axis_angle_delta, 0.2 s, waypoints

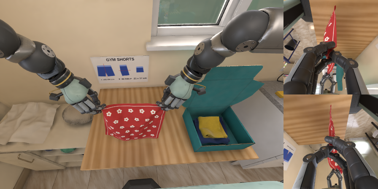R 407 -110 346, 0 39 -92, -100 1 0, 0, tips 0 -2 144, 23 -5 144, 0 11 149, -23 -5 144. L 407 149 348, 0 -38 -92, 100 -1 0, 0, tips 0 2 144, 23 1 144, 0 -12 150, -23 3 144. Base. Camera 133 -4 719, 66 -4 -75, -6 -100 0

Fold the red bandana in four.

right position: 0.0 0.0 -0.1; rotation: -0.50 -0.55 0.67 1.2; thumb: 0.0 0.9 -0.5; index: 0.0 0.0 0.0; middle: 0.0 -1.3 -0.6; ring: 0.0 0.0 0.0
left position: -0.1 0.1 -0.3; rotation: 0.18 0.35 0.92 1.8; thumb: 0.0 -0.8 -0.4; index: 0.0 0.1 0.0; middle: 0.0 1.6 -0.7; ring: 0.0 0.0 0.0
base: 0.0 0.0 0.0
